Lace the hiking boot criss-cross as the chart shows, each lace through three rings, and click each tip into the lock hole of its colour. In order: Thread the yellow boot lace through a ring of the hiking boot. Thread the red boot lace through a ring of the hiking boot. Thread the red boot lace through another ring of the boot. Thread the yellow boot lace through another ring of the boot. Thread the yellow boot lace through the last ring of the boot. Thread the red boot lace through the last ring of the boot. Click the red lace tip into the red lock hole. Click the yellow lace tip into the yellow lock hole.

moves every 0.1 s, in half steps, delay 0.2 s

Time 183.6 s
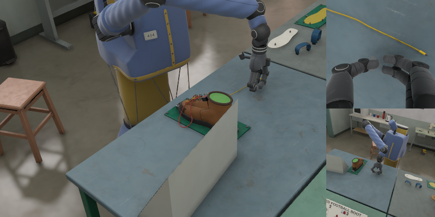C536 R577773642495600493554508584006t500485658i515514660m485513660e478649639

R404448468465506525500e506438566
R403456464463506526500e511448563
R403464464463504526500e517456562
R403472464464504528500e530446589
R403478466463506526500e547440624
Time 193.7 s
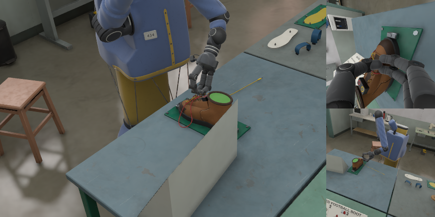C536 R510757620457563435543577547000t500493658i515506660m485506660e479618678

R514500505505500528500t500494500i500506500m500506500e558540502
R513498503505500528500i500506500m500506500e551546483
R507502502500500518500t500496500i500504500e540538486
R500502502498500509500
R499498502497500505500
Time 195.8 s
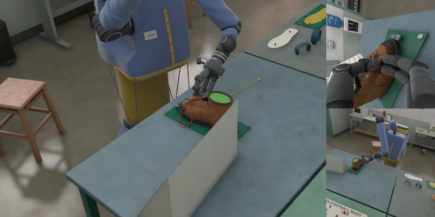C536 R511760618443552436524585548004t500486658i515512660m485513660e494629677

hold
hold
Rt500504500i500496500m500496500
Rt500505500i500495500m500495500
Rt500505500m500495500
Rt500504500i500495500m500495500
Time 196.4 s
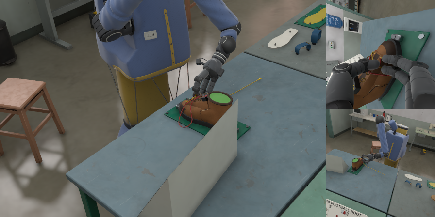C536 R511760617443552436524585548001t500488658i515511660m485511660e493629677

Rt500504500i500495500m500495500
Rt500504500i500495500m500495500
Rt500500499i500499500m500499500
Rt500503498i500497498m500496498
Rt500506495i500495496m500494496
Rt500508495i500493496m500493496
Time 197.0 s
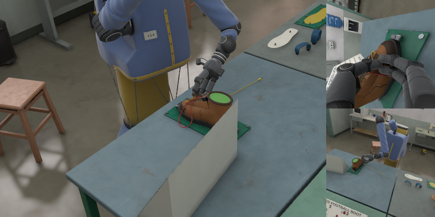C536 R511760617443552436524585548000t500492659i515505660m485505661e493629677

Ri500494497
R499494502503500495500e491488506
R495490505506500490500e478474512
R494488510506498490500e469470510
R496490509507498488500e467474506
R496490507507500488500e460476495
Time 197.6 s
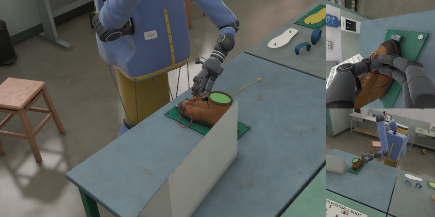C536 R510759618446556437527582550000t500492659i515503660m485505660e491626679

R496488507508500490500e459480485
R499492506504500493500e474490486
R501496504e492498492
Re501504496
hold
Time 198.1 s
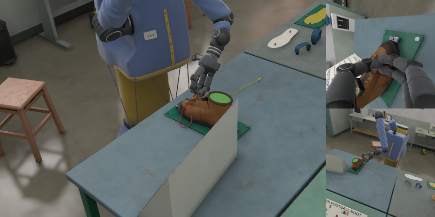C536 R509758619451563440534577554000t500492659i515503660m485505660e482619678

hold
R492494502508504484500e452478489
R486492503517510467500e393462460
R483490504521512460500e360466436
R484494502521512460500e354482425
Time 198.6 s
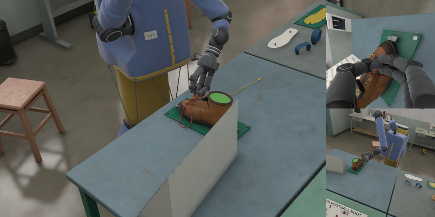C536 R508757620457572446544569557000t500492659i515503660m485505660e471615675

R485494499519514460500e349494424
R487494499519518458500e348504426
R487494499516524457500e348516428
R489496497514528455500e351526430
R490498494513530453500e352538433
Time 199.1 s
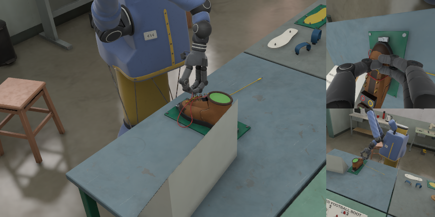C536 R505757620479591463571540558000t500492659i515503660m485505660e440613659

R491500496513534453500e351546440
R491500496511538452500e355554447
R493500496509540452500e365558455
R495496497504528468500
hold
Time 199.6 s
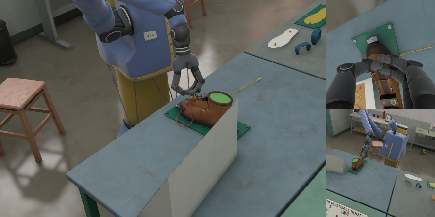C536 R504758619511597476594498533000t500494658i515504660m485506661e402622643

R500496502500502498500t500506496
hold
R500498502
hold
hold
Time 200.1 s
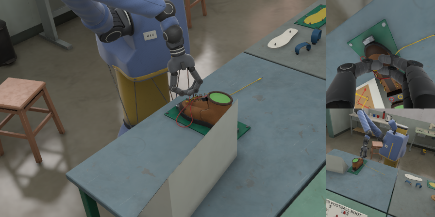C536 R503758618518596477596488524000t500494658i515504660m485503659e391627640

Rt500505497i500496497m500497498
Rt500500499i500501499m500502500e490518484
Rt500494500i500507500m500508500
Rt500492501i500508501m500509501
Rm500508501
hold
